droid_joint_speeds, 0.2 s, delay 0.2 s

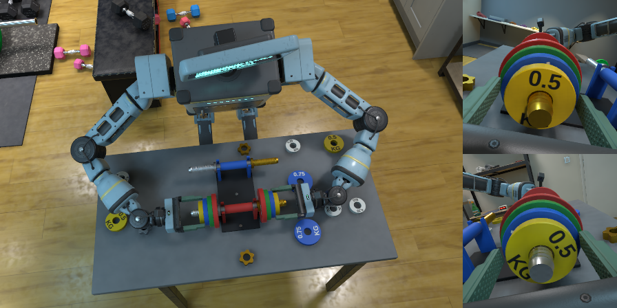R joints 84 57 -76 95 -10 53 -108, 489 -144 887, 0 100 -1, 100 0 0, 94. L joints 85 54 -77 95 -11 50 -108, 493 125 886, -1 -100 -1, -100 1 0, 93. Torso joints 362. Base. Camera 982 -63 2151, -49 4 -87, 12 99 -2

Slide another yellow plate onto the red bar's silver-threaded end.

[0.16, 0.22, -0.07, 0.05, -0.14, -0.09, 0.35, 0.15, 0.00, 0.00, 0.01, -0.02, 0.00, 0.03, 0.00, 0.15, 0.000, 0.000, 0.000, 0.00]
